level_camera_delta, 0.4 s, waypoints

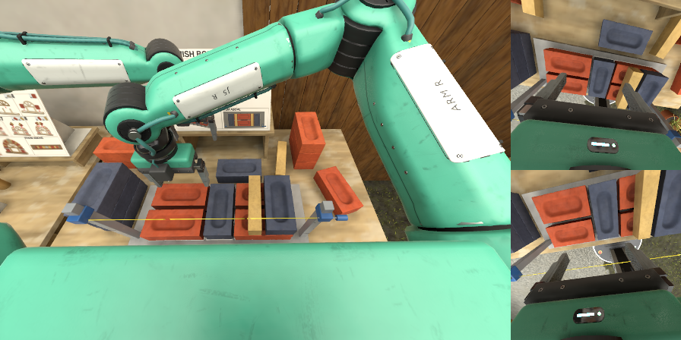R -186 379 219, 0 100 0, 100 0 2, 110. L -186 379 382, -1 100 0, 100 1 2, 110. Base. Head -1 56. Camera 736, 0 83 56, 100 0 0

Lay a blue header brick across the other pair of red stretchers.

R500500500500500500501 L500500500 B494615499
